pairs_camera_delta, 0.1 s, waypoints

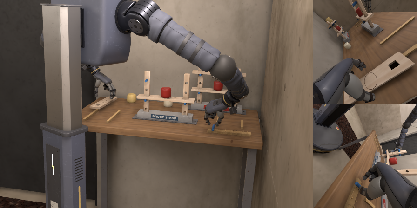R 260 87 1750, 7 74 67, -97 -10 21, 10, tips 15 29 124, 15 65 126, 6 43 74, -10 40 66, -21 39 59. L -299 -47 2187, -4 96 26, -97 -10 21, 80, tips 15 1 124, 24 -94 125, 7 -94 126, -10 -40 66, -21 -39 60. Base. Camera 585, 3 -97 -26

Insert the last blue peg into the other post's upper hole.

R: position x=+0 y=+3 z=+1 rotation rx=+0.0 ry=+0.1 rz=-0.1 grip=+1 thumb thumb_x=+0 thumb_y=+0 thumb_z=+0 index index_x=+0 index_y=+0 index_z=+0 middle middle_x=+0 middle_y=+0 middle_z=-1 ring ring_x=+0 ring_y=+1 ring_z=+0 little little_x=+0 little_y=+0 little_z=+0 | L: position x=+0 y=+0 z=+0 rotation rx=+0.2 ry=+0.4 rz=-0.8 grip=-1 thumb thumb_x=+0 thumb_y=+0 thumb_z=+0 index index_x=+0 index_y=+0 index_z=+0 middle middle_x=+0 middle_y=+0 middle_z=+0 ring ring_x=+0 ring_y=+0 ring_z=+0 little little_x=+0 little_y=+0 little_z=+0 | base forward=+0 left=+0 turn_left=-0.1
